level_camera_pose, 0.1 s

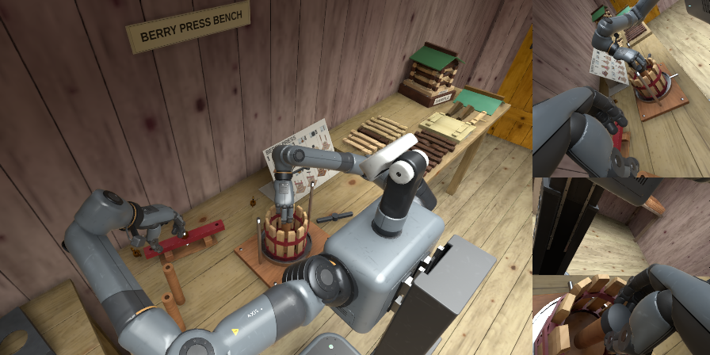R 64 860 779, -1 100 0, -5 0 -100, 35, tips 17 20 124, 26 72 124, 6 72 124, -14 43 56. L -262 653 509, 0 100 0, -56 0 -83, 44, tips 17 -16 123, 26 -77 125, 6 -77 124, -13 -40 67. Base. Camera 1057, -1 66 75, 100 1 0
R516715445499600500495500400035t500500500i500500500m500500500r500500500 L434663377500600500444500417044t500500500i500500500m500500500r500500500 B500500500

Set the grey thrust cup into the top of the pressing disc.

R516715445499600500495500400021t501509499i500495500m500496499 Lr500500499
